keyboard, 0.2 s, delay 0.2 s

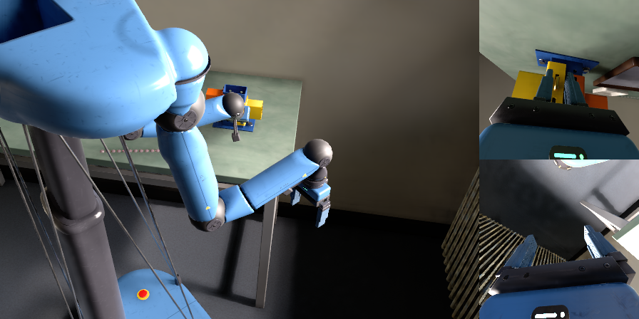R 226 1135 994, 0 100 0, -62 0 79, 94. L 24 1170 1449, 8 76 64, -99 0 13, 26. Base. Camera 1237, 2 69 73, 100 -3 0

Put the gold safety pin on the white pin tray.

L> x26
